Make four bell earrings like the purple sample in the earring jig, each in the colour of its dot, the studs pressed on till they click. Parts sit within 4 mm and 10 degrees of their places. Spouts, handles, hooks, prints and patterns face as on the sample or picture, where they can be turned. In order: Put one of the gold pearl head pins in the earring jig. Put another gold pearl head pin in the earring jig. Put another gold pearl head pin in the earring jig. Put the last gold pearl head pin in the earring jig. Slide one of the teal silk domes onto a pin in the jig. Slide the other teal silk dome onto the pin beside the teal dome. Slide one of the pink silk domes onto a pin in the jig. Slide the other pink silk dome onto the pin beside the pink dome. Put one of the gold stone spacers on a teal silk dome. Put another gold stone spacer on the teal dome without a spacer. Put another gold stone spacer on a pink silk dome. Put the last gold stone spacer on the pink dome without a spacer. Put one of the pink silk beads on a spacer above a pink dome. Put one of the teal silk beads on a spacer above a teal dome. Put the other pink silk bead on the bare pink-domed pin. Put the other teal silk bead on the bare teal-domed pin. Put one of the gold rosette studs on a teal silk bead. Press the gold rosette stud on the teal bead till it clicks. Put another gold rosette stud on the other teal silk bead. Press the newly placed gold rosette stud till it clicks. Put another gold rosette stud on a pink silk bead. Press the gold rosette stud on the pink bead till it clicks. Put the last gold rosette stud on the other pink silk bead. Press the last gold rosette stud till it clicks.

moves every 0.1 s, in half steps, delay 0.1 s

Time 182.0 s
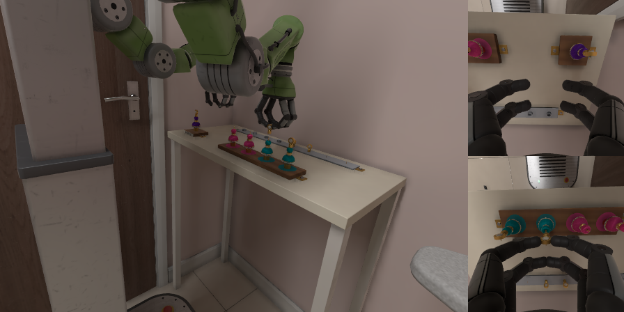C520 R532545427500600500436500577012t518486630i518514630m482506630r482495630e497506362 L486542497500600500436500577045t518530631i518469631m482469631r482531631e440504441

Ri498492496
Ri498492496
Ri498492496
R501500497i498492496
Ri498492496
Ri498492496
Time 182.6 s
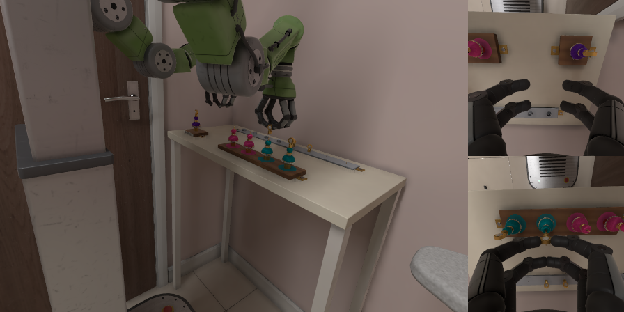C520 R532545427500600500436500577012t518486630i518514630m482506630r482495630e497506362 L486542497500600500436500577045t518530631i518469631m482469631r482531631e440504441

Ri498492496
Rt501505497i498492496
R499502498i498492496
R499508498i497492496
R499512498i497492496
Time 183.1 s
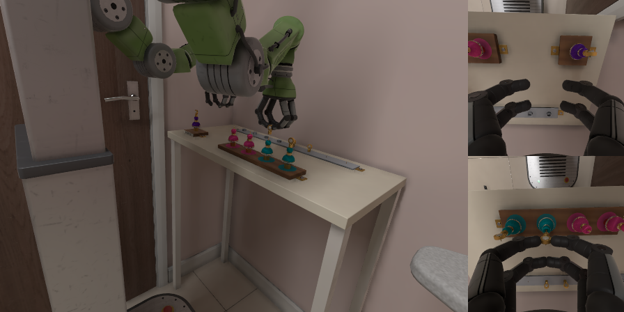C520 R532546427500600500436500577012t519486630i518514630m482506630r482495630e497506362 L486542497500600500436500577045t518530631i518469631m482469631r482531631e440504441

R497512499i497492496
R499510498i497492496
R499510498i497492496
R499508498i497492496
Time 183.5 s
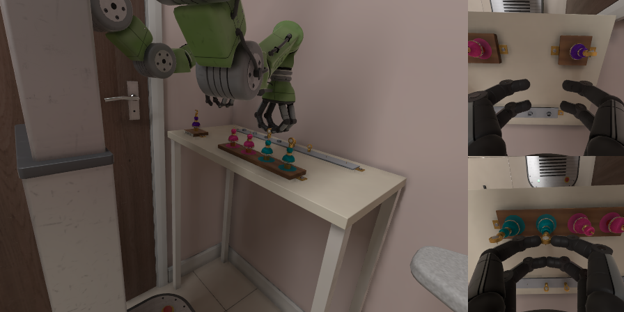C520 R532548427500600500436500577012t519486630i518514630m482506630r482495630e497507362 L486542497500600500436500577045t518530631i518469631m482469631r482531631e440504441

R499506498i498492496
R499504498i498491496
Ri498491496
Ri498492496
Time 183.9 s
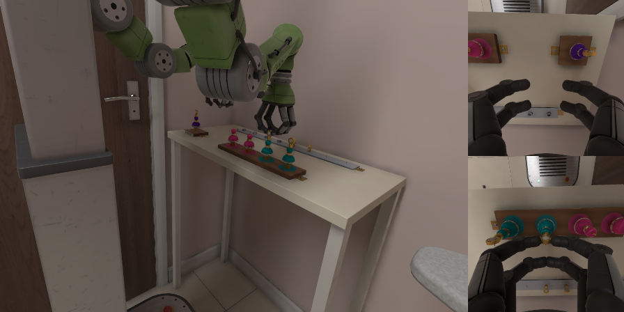C520 R532550427500600500436500577012t519486630i518514630m482506630r482495630e497508362 L486542497500600500436500577045t518530631i518469631m482469631r482531631e440504441

Ri498492496
Ri498492496
R499500498t500503499i499496498m500495498r500505498
Rt500499500i500499500m500499500r500501500
R499500498i500501500m500501500r500499500
Rt500498500i500502500m500502500r500498500
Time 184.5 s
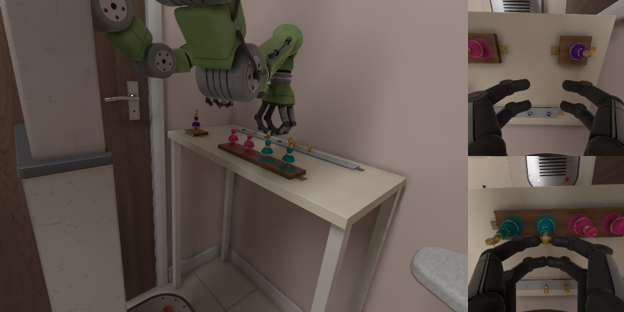C520 R532550428500600500436500577013t519485631i518515631m482507631r482494631e497508362 L486542497500600500436500577045t518530631i518469631m482469631r482531631e440504441

Rt500498499i500502499m500502499r500498499
R498498497t500497499i500503499m500503499r500497499
R499494498t500496500i500504500m500509500r500491500
R500488500t500499500i500502500
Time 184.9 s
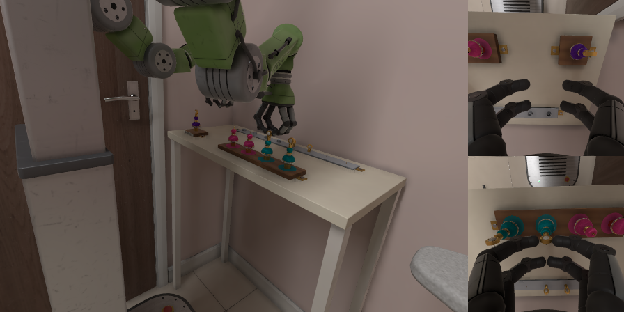C520 R532550427500600500436500577019t519482630i518517630m482510630r482491630e497508362 L486542497500600500436500577045t518530631i518469631m482469631r482531631e440504441

R500484500t499507501i500496501m500495501r500505501
R499484498m500495500r500505500
R498488497t500506500i500495500m500494499r500506499
R498492497t500504500i500495500m500494499r500506499
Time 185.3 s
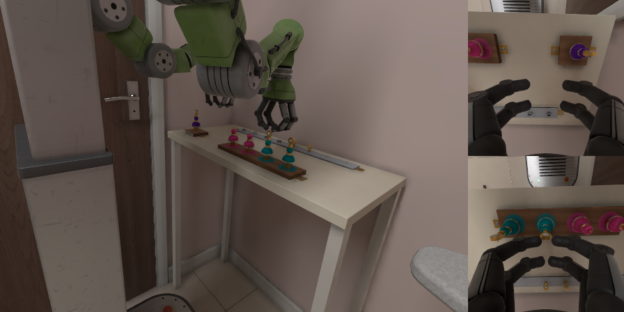C520 R532547428500600500436500577012t518488631i518515631m482510631r482491631e497507362 L486542497500600500436500577045t518530631i518469631m482469631r482531631e440504441

R499498498t500503500i500495500
R499502498t500503500i500495500m500496500
R499508498t500504500i500495500
R499512498t500504500i500495500
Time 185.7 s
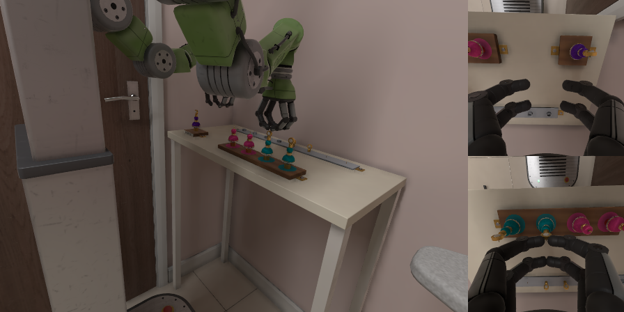C520 R532547428500600500436500577002t518492631i518510631m482507631r482494631e497506362 L486542497500600500436500577045t518530631i518469631m482469631r482531631e440504441

R498514497t500499500i500499500m500498499r500502499
R499520494t500505496i500489493m500487492r500513492
R499524494t500512492i500480486m500477483r500523483
R499526494t500517489i500474480m500472475r500528475
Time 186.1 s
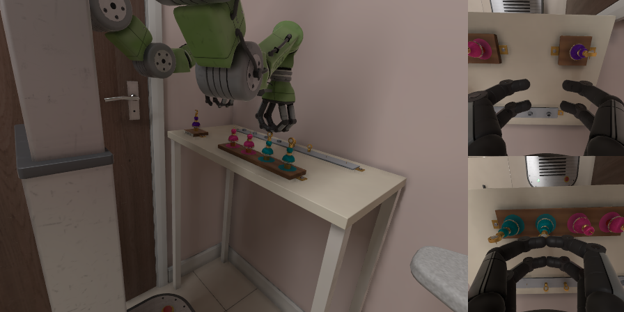C520 R532548428500600500436500577000t518495627i518506628m482506631r482495631e497507362 L486542497500600500436500577045t518530631i518469631m482469631r482531631e440504441

R499524494i500476483
Rt500515492
R499520494m500473477r500527477
R499512494
R500502496t500512494i500478487m500476480r500524480
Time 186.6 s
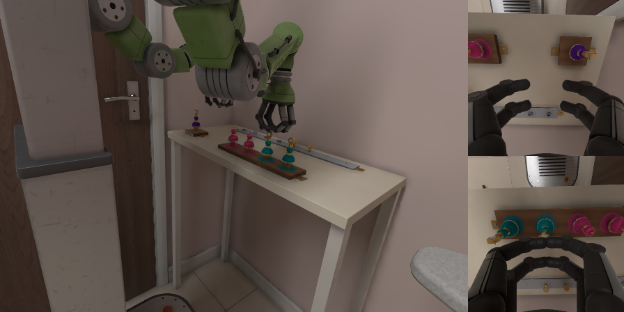C520 R532549428500600500436500577000t518496626i518506627m482505630r482495630e497508362 L486542497500600500436500577045t518530631i518469631m482469631r482531631e440504441

R499494498t500503499i500490495m500489490r500511490
R499490498t500491503i500506501m500506498r500494498
Rt500487504i500512503m500512501r500487501
Rm500512502
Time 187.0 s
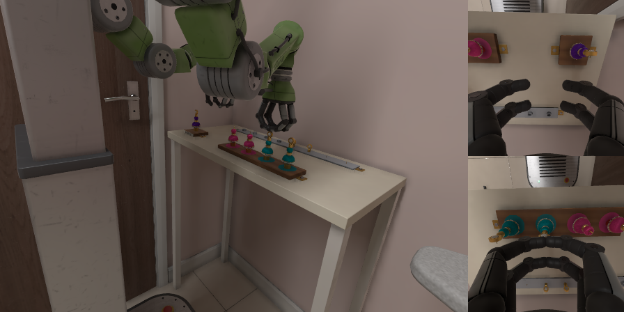C520 R532548428500600500436500577000t518493628i518506628m482506628r482494629e497507362 L487542498500600500436500577045t518530631i518469631m482469631r482531631e440504441

R496504498t500494501i500508502r500492502
R499510498
R500512500i500501500
R500510500t500508500i500495500m500495500r500505500
